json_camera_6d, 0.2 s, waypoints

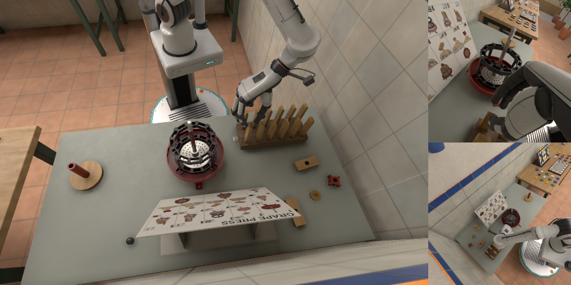R 137 -83 750, 3 68 73, -99 12 -6, 25, tips 21 43 176, 33 89 178, 9 90 178, -14 57 94, -31 55 85. Base. Camera 806, 0 -48 -88
{"arm": {"position": [0.137, -0.083, 0.750], "rotation": [0.125, 0.722, -0.680, -0.992, 0.115, -0.060], "gripper": 0.025, "thumb": [0.021, 0.043, 0.176], "index": [0.033, 0.089, 0.178], "middle": [0.009, 0.090, 0.178], "ring": [-0.014, 0.057, 0.094], "little": [-0.031, 0.055, 0.085]}, "base": [0.000, 0.000, 0.000]}

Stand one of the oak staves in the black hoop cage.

{"arm": {"position": [0.137, -0.076, 0.761], "rotation": [0.117, 0.723, -0.681, -0.993, 0.107, -0.057], "gripper": 0.019, "thumb": [0.021, 0.047, 0.176], "index": [0.033, 0.085, 0.178], "middle": [0.009, 0.086, 0.178], "ring": [-0.014, 0.057, 0.094], "little": [-0.030, 0.055, 0.085]}, "base": [0.000, 0.000, 0.000]}
